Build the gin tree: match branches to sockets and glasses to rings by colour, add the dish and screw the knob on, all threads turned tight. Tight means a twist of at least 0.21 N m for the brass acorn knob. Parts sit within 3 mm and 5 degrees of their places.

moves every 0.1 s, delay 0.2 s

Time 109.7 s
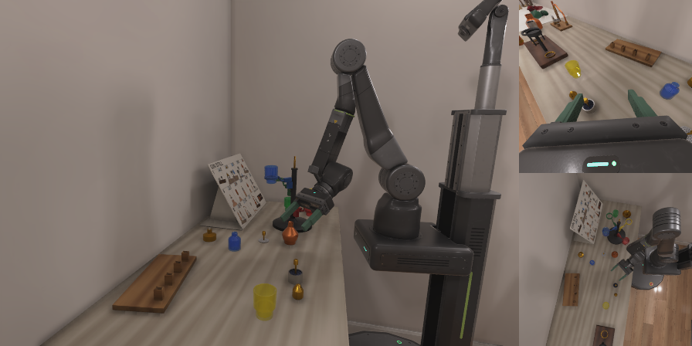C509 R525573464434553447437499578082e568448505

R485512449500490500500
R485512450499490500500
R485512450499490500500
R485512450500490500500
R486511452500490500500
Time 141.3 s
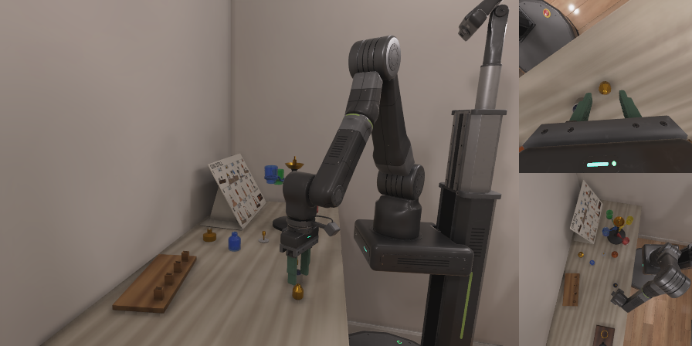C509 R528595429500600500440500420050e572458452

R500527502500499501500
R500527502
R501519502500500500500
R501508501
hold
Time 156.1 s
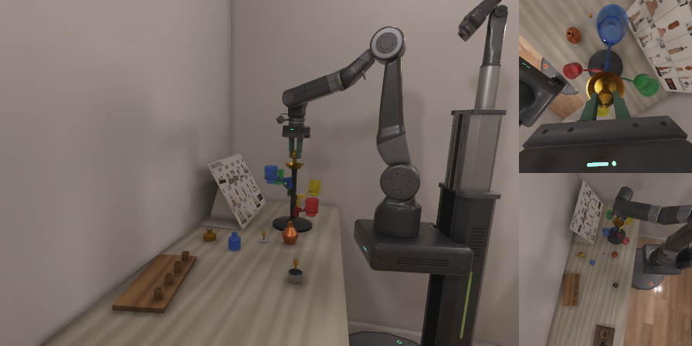C509 R536535561500600500439500579026e602437509

R500500498500554501510
R500500498500534501500
R500500498500512501500
hold
hold
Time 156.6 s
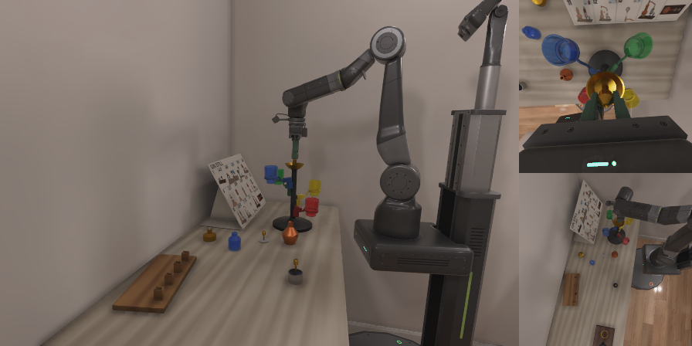C509 R536535561500600500519500598026e602437509

R500499499
R500499500500496500500
R500499500500475500500
R501500500500453500500
R501500499500444500500
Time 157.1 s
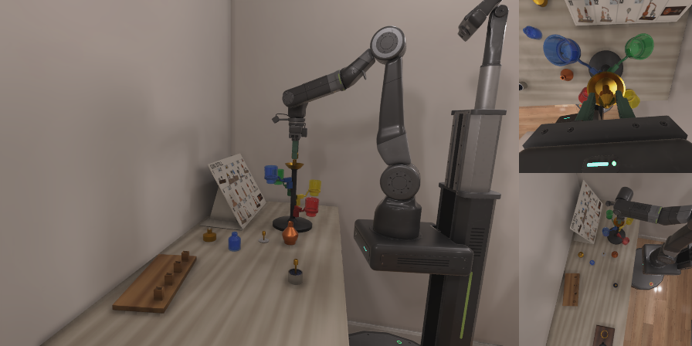C509 R536535561500600500512500599036e602437509

R500499499500443500500
R500499499500442500500
R500500500501442500500
R501500500501442500500
R501499499500442500500
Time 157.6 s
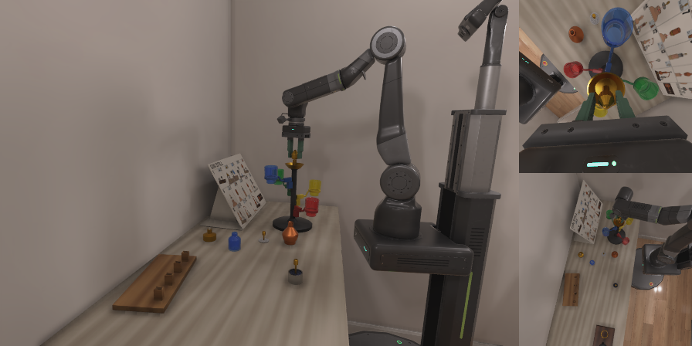C509 R536535561500600500419500559036e602437509

R501499499500442500500
R500500500500442500500
R500500500500442500500
R500500499500442500500
R501499499500442500500
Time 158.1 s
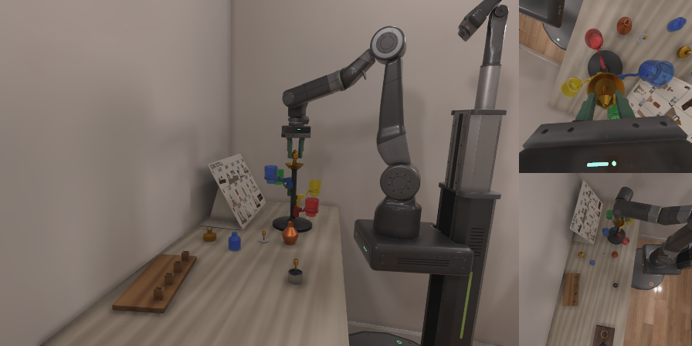C509 R536535561500600500411500454036e602437509

R501499499501442500500
R501500500501442500500
R500500499500442500500
R500500499500442500500
R501499500500442500500
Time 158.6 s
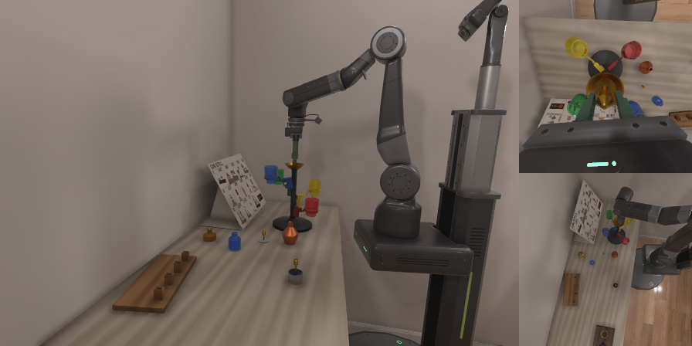C509 R536535561500600500502500400036e602437509

R501499500501442500500
R500500500501442500500
R500500499500442500500
R500499499500442500500
R501499499500442500500
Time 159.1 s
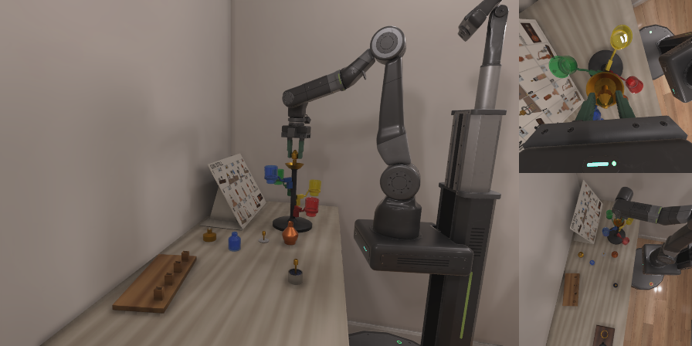C509 R536535561500600500590500457036e602437509

R501500499500442500500
R500500500500443500500
R500500500500447500463
R501499499500466501500
R501499499
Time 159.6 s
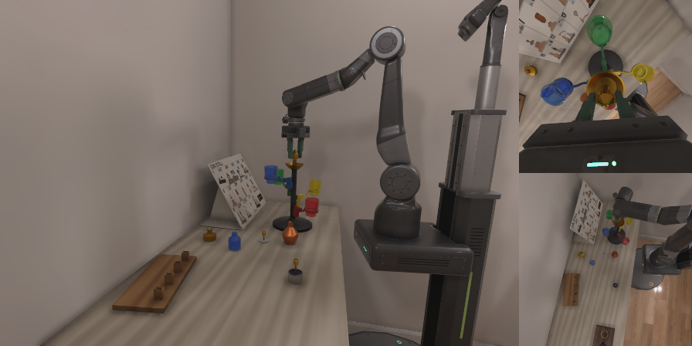C509 R536535561500600500580500561036e601437509

hold
R500500500
R500500499500500500500
hold
hold
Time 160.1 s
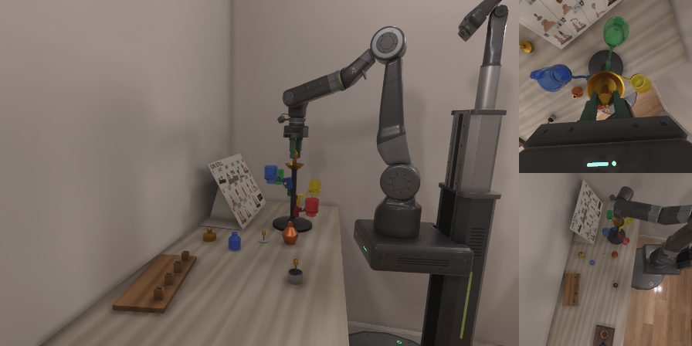C509 R536535561500600500566500575026e602437509

R500500499500525500500
R500500499500549500500
R500500499500557500500
R500500499500558500500
R500500499500558500500
R500500499500558500500
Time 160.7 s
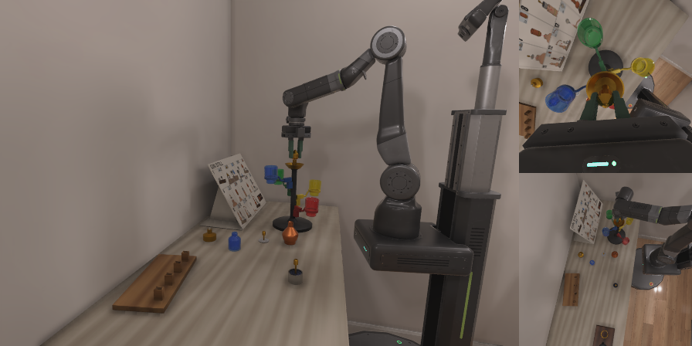C509 R536535561499600500597501526026e602437509

R501500499499558500500
R501500499499558500500
R501500499499558500500
R501500499499558500500
R502500499499558500500
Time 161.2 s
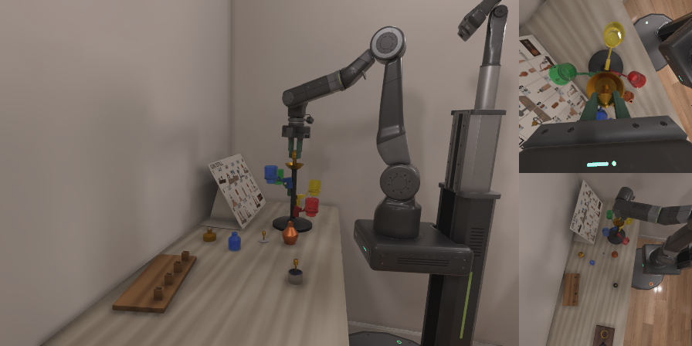C509 R536535561500600500566501425026e602437509

R502500498499558500500
R502500498499558500500
R502500498499558500500
R502500498499558500500
R502500497499558500500
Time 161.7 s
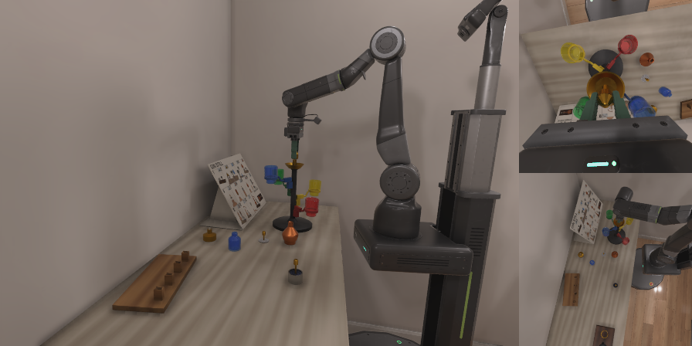C509 R536535561500600501463500407026e602437509

R501500497499558500500
R501500497499558501500
R501500497499558501500
R501500497499558501500
R500500497499558501500
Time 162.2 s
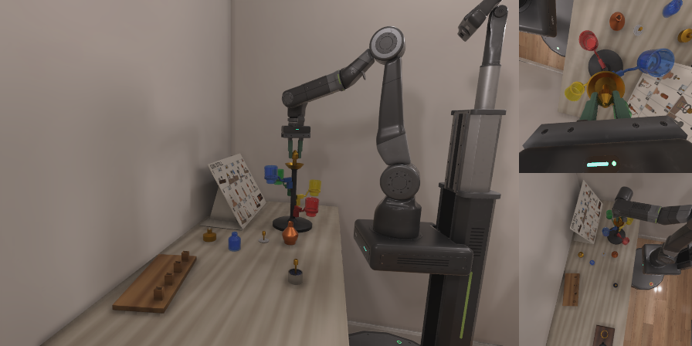C509 R536535562500600501400500492026e601437509

R500500497500558501500
R500500497500558501500
R500500497500558501500
R500500497500558501500
R499500498500554501510
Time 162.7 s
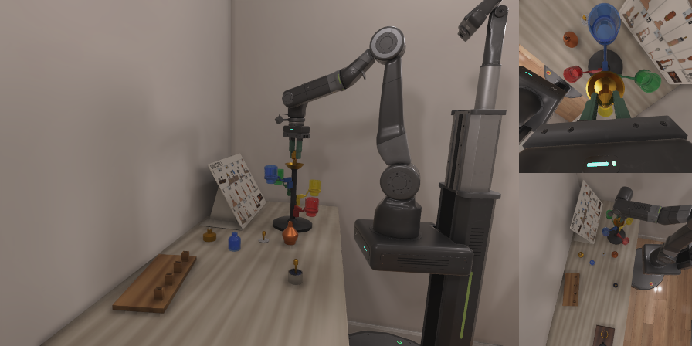C509 R536535561500600500448500585026e601437509

R499500498500534501500
R499500498500512501500
hold
hold
hold
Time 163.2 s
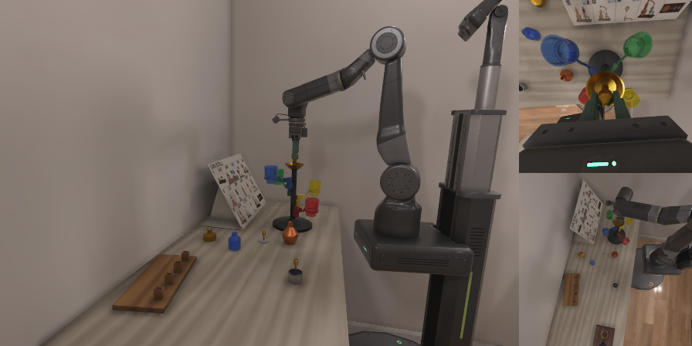C509 R536535561500600500520500598028e602437509

R501499500500496500500
R501499500500475500500
R500500499500453500500
R500500499500444500500
R501500500500443500500
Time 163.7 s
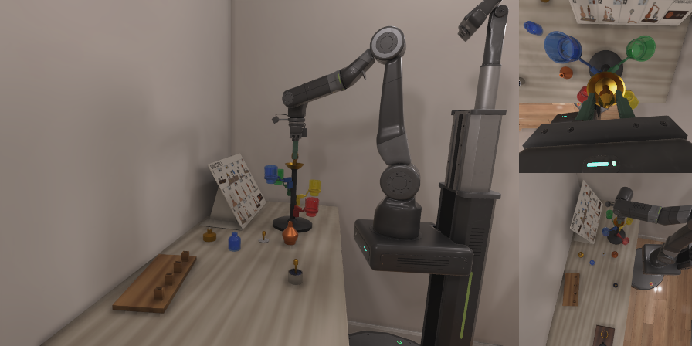C509 R536535561500600500503500600036e602437509

R501499500500442500500
R500499499500442500500
R500500499500442500500
R501500500500442500500
R501500500500442501500
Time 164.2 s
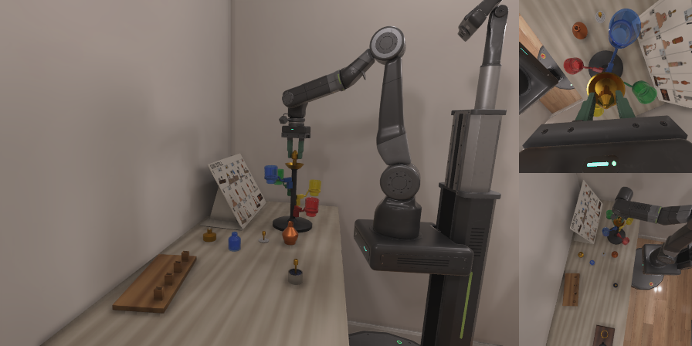C509 R536535561500600500413500549036e601437509

R500499499500442501500
R500499499501442500500
R500499499501442500500
R501500499500442500500
R501500500500442500500
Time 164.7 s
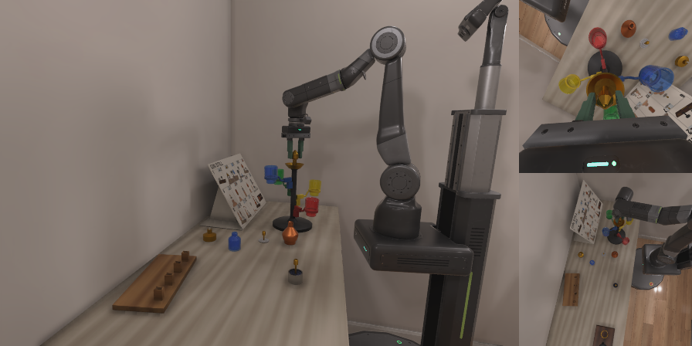C509 R536535561500600500417500444036e602437509

R501500500500442500500
R500499499501442500500
R500499499501442500500
R501500499500442500500
R501500500500442500500
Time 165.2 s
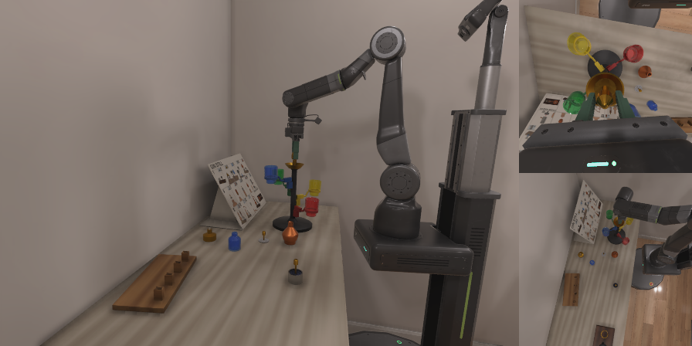C509 R536535561500600500513500401036e602437509

R500500500501442500500
R500499500501442500500
R501499499500442500500
R501500499500442500500
R500500499500442500500
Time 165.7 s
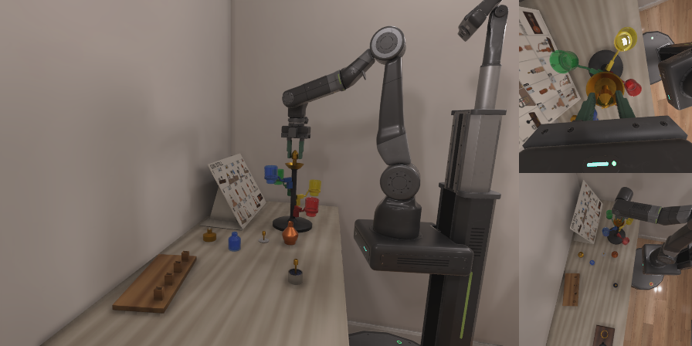C509 R536535561500600500595500467036e602437509

R500499500500442500500
R501499500500446500463
R501500499500467500500
R500500499500489500500
hold
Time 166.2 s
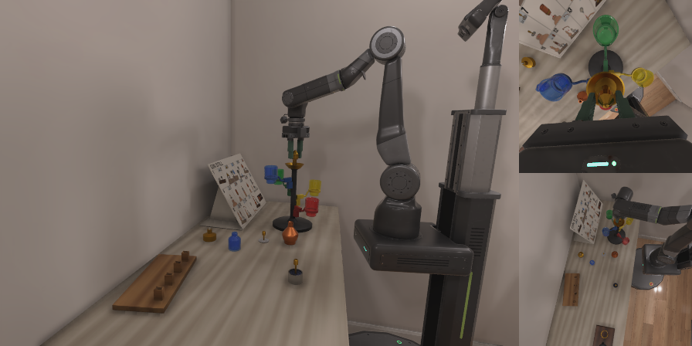C509 R536535561500600500573500568036e601437509

hold
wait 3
R500500499500525501500
R500500499500550501500
R500500499500558500500
R500500499500558500500
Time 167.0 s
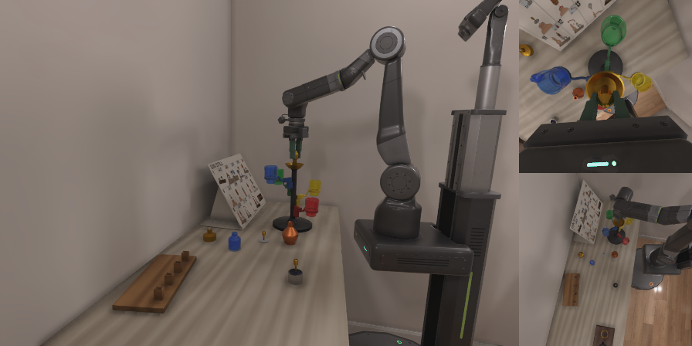C509 R536535561500600500576500565026e602437509

R500500499500558500500
R500500499500558500500
R501500499500558500500
R501500499500558500500
R501500499500558500500
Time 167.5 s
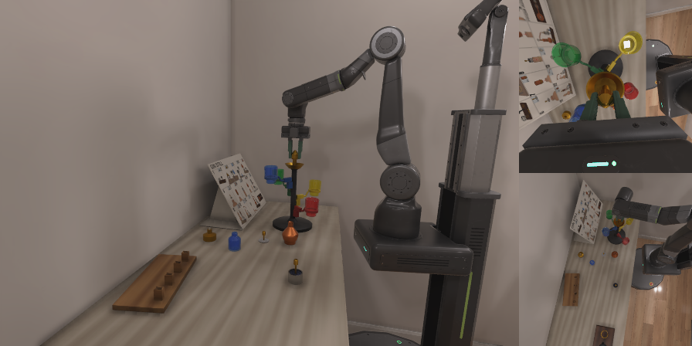C509 R536535561500600500592500461026e601437509

R501500499500558500500
R502500499500558500500
R502500499500558500500
R502500498500558500500
R502500498500558500500
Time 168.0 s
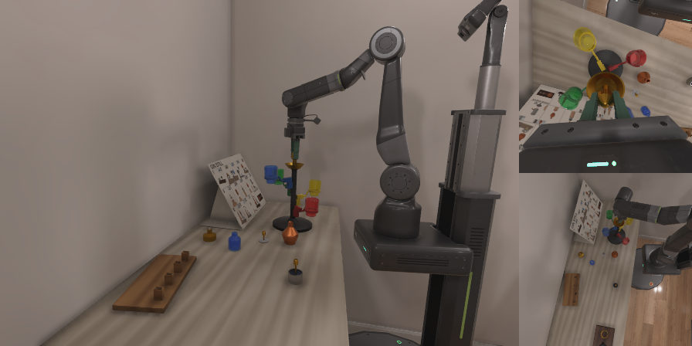C509 R536536561500600500506500400026e601437509

R502500498500558500500
R502500498500558500500
R501500497500558500500
R501500497500558500500
R501500497500558501500
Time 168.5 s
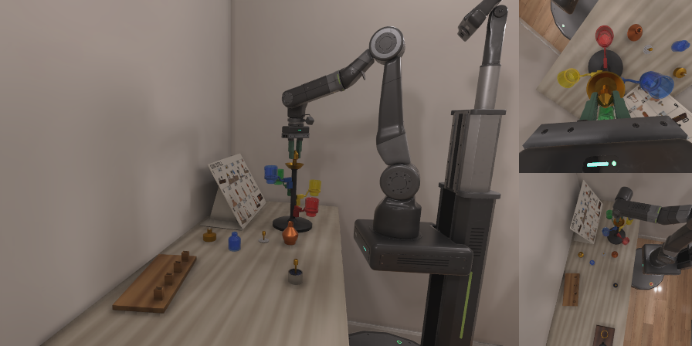C509 R536536561500600500413500450026e601437509

R501499497500558501500
R501499497500558500500
R500499497500558501500
R500500497500558501500
R500500497500558501500
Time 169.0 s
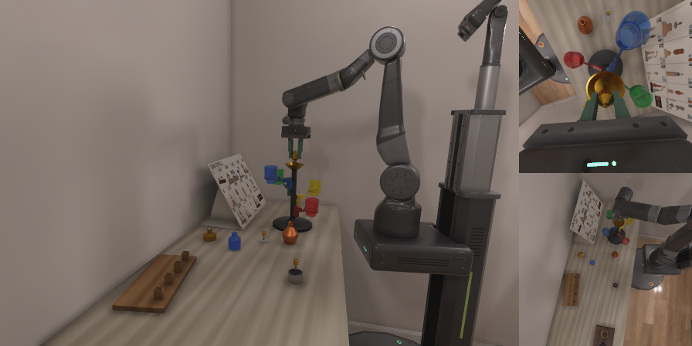C509 R536536561500600500417500555026e601437509

R500500497500558501500
R499500498500554501510
R499499498500533501500
R499499498500511501500
hold
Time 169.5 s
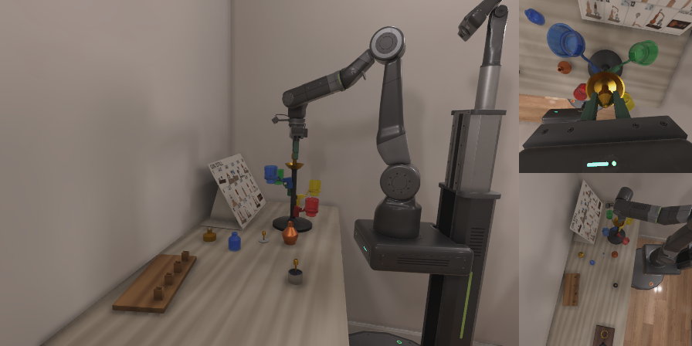C509 R536536561500600500510500600026e601437509

hold
R501500500500500500500
R501500500500496500500
R500500499500477500500
R500499499500458500500
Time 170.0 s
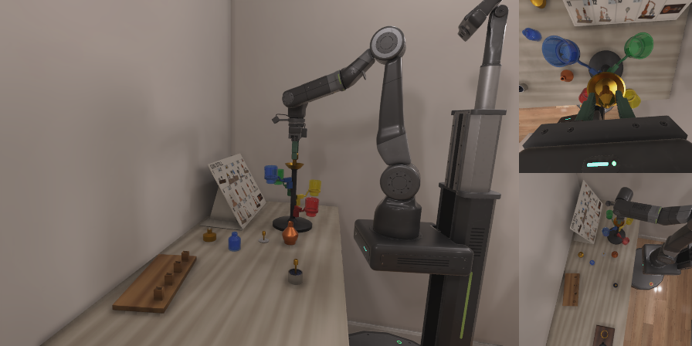C509 R536536561500600500520500598036e601437509

R501499500500449500500
R501500500500447500500
R501500499500447500500
R500500499500447500500
R500499499500446500500
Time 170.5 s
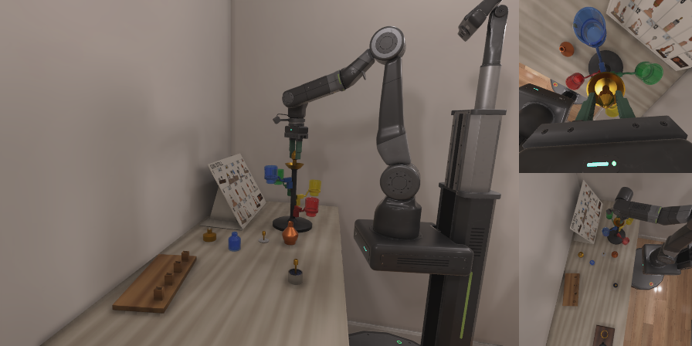C509 R536536561500600500448500586036e601437509

R500499500500446500500
R501500500500447500500
R501500499500447500500
R500500499500447500500
R500499499500447500500
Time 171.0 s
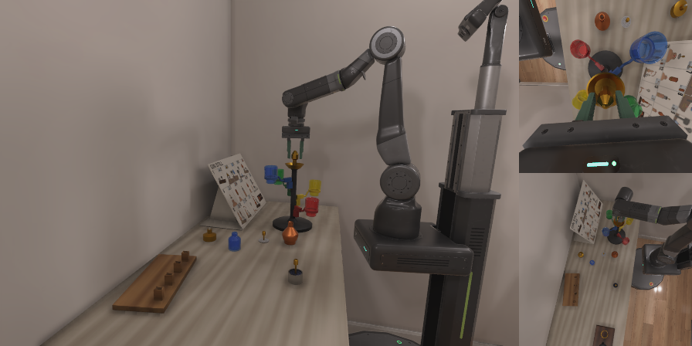C509 R536536561500600500400500501036e601437509

R501499500500447500500
R501500500500447501500
R500500499500447501500
R500499499501446500500
R501499500501446500500
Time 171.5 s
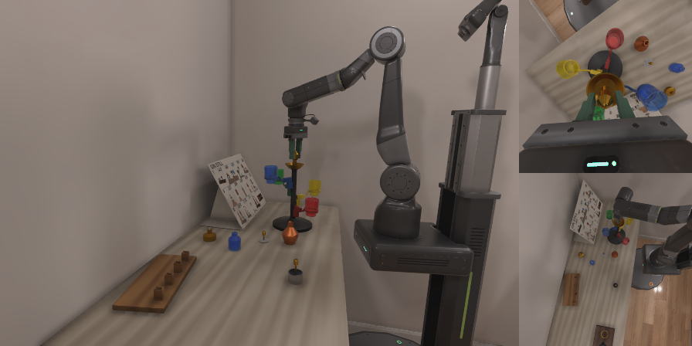C509 R536536561500600500447499415036e601437509

R501500500500451500463
R501500499500470500500
R500500499500489500500
hold
hold
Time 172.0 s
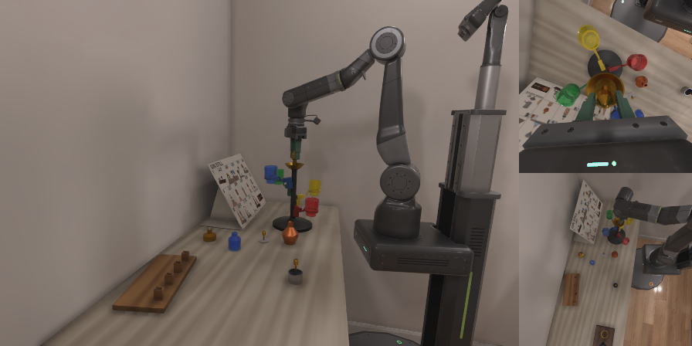C509 R536536561500600500531500405036e602437509

hold
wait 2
R501499498500521500500
R501499498500541500500
R501499498500548500500
R501499498500549500500
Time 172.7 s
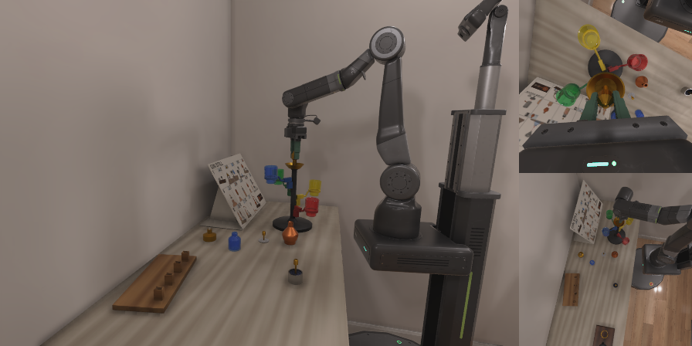C509 R536536561500600500521500402026e601437509

R501499498500549500500
R501499498500549500500
R501499498500549500500
R501499498500549500500
R501499498499549500500
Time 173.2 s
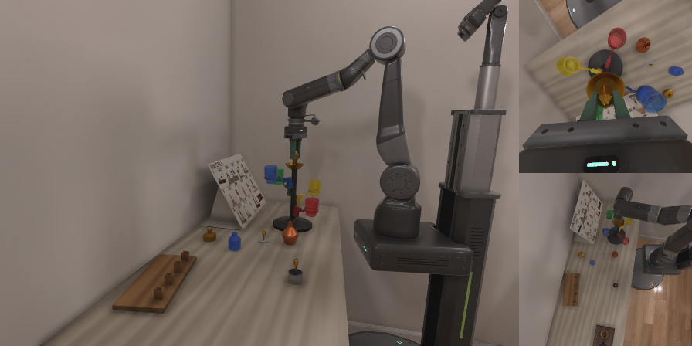C509 R536536561500600500435500424026e602437509

R501499498499548500500
R501499498499542500500
R501499498500535500500
R501499498500533500500
R500499498499533500500
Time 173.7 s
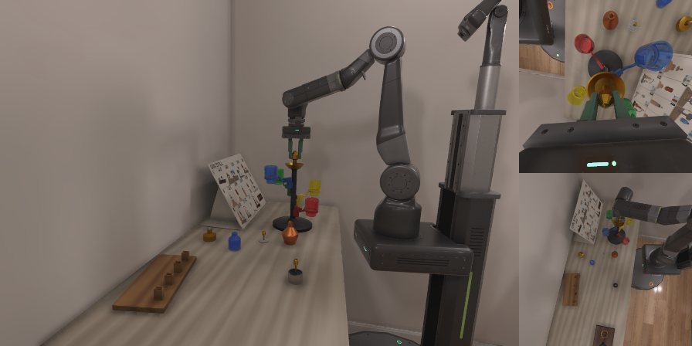C509 R536536561500600500400500500026e601437509

R500499498499532500500
R500499498500533500500
R500499498500534500500
R501499498500534501500
R501499499500533501500
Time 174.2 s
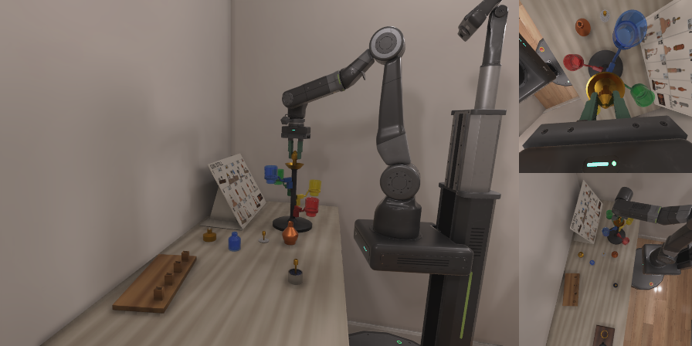C509 R536536561500600500417500556027e601437509

R502499499500531500500
R502499499500519500500
R502500499500507500500
hold
hold
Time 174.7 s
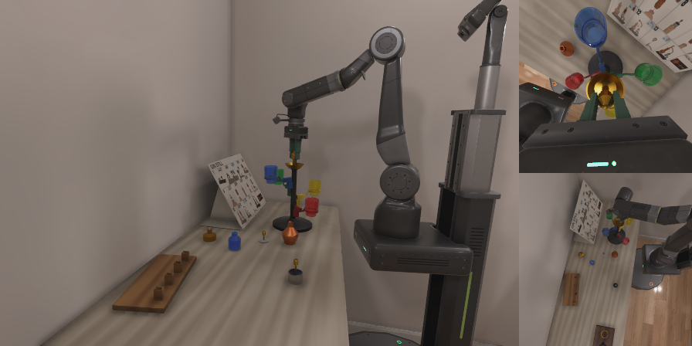C509 R536536561500600500456500590027e601437509

R502500499500502500533
hold
hold
hold
R501499499
R500499499
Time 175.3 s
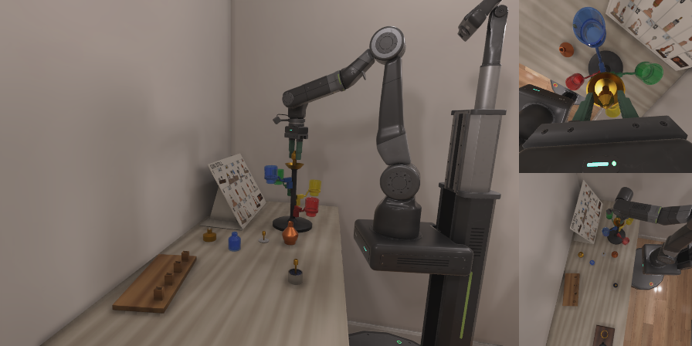C509 R536536561500600500458500591054e602437509

R500498499
R500489500
R501477499
R504467497
R509462493
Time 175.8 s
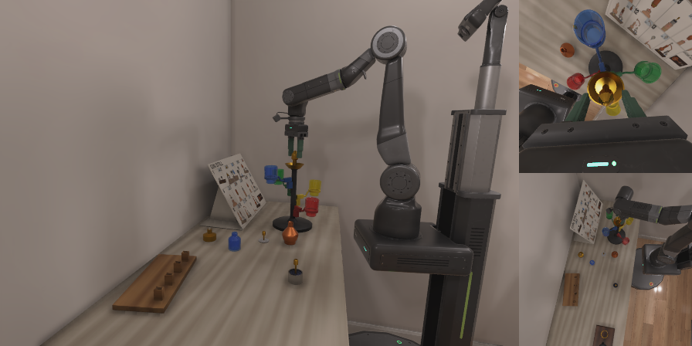C509 R536532561500600500459500591060e602437509

R519467487
R527476482
R526485483
R518491487
R509496493
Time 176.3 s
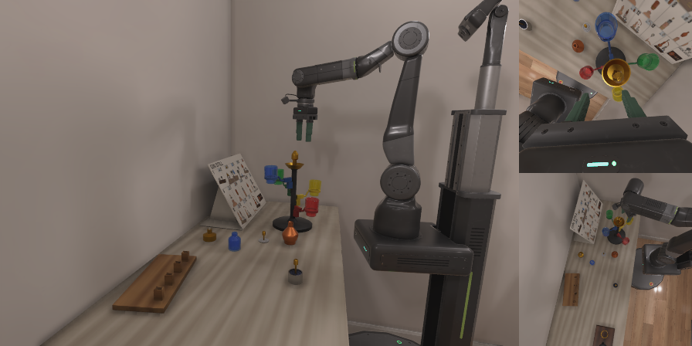C509 R545516554499600500458499591060e616435502

hold
hold
hold
hold
hold
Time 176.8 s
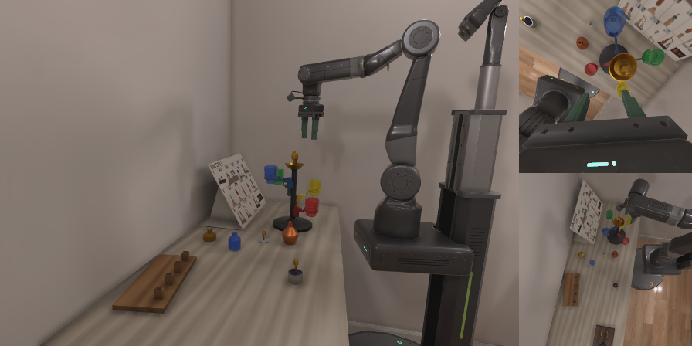C509 R548515552499600500459500591060e621435499

R499500498
hold
hold
hold
hold
hold
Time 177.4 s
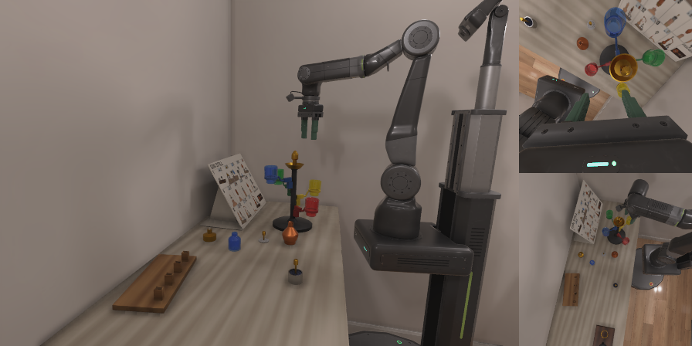C509 R548515552500600500459500591060e621435499

hold
hold
hold
hold
hold
